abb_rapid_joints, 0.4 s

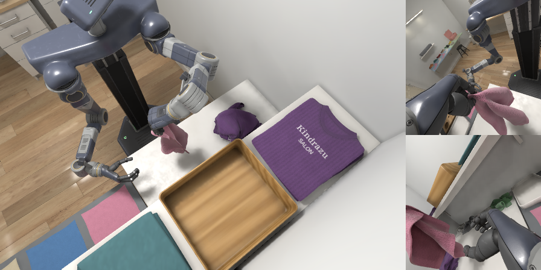R joints 93 3 -57 99 91 -84 7, 433 -186 215, 9 100 -4, 100 -9 4, 45, tips 15 17 125, 21 77 125, 4 78 125, -12 78 122, -27 80 109. L joints 7 106 -57 46 120 -115 -65, 464 2 473, 0 -1 -100, 59 80 -1, 0, tips 12 -51 120, 23 -58 127, 0 -54 126, -12 -48 121, -28 -50 109. Torso joints 571. Base. Camera 848 -98 1286, -30 22 -93, 59 81 0
T_ROB_R: MoveAbsJ [92.9,2.7,-56.6,98.9,90.7,-84.1,7.4], vmax, fine, tool0;
T_ROB_R: g_MoveTo 45.1;
T_ROB_R: Set_thumb [15.0,17.4,124.6];
T_ROB_R: Set_index [21.2,77.2,125.2];
T_ROB_R: Set_middle [3.7,77.8,125.1];
T_ROB_R: Set_ring [-12.3,77.8,122.0];
T_ROB_R: Set_little [-27.2,79.7,109.1];
T_ROB_L: MoveAbsJ [6.5,106.3,-56.7,45.8,120.1,-114.5,-64.6], vmax, fine, tool0;
T_ROB_L: g_MoveTo 0.0;
T_ROB_L: Set_thumb [11.9,-50.5,119.6];
T_ROB_L: Set_index [22.6,-58.2,126.5];
T_ROB_L: Set_middle [0.4,-54.3,126.0];
T_ROB_L: Set_ring [-12.1,-47.9,121.1];
T_ROB_L: Set_little [-28.0,-49.7,109.1];
Set_torso [571.2];
Set_base [0.0,0.0,0.0];

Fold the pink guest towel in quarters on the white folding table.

T_ROB_R: MoveAbsJ [94.0,-0.4,-56.0,99.5,89.3,-85.1,8.7], vmax, fine, tool0;
T_ROB_R: g_MoveTo 45.0;
T_ROB_R: Set_thumb [15.0,17.2,124.5];
T_ROB_R: Set_index [21.2,76.7,125.2];
T_ROB_R: Set_middle [4.2,76.8,125.1];
T_ROB_R: Set_ring [-12.4,77.3,122.0];
T_ROB_R: Set_little [-27.2,79.1,109.2];
T_ROB_L: MoveAbsJ [5.8,110.0,-64.2,42.8,126.6,-115.0,-69.7], vmax, fine, tool0;
T_ROB_L: Set_thumb [20.5,-79.8,100.2];
T_ROB_L: Set_index [18.9,-30.2,113.2];
T_ROB_L: Set_middle [4.5,-40.2,118.7];
T_ROB_L: Set_ring [-12.1,-48.2,121.2];
T_ROB_L: Set_little [-27.9,-49.7,109.1];
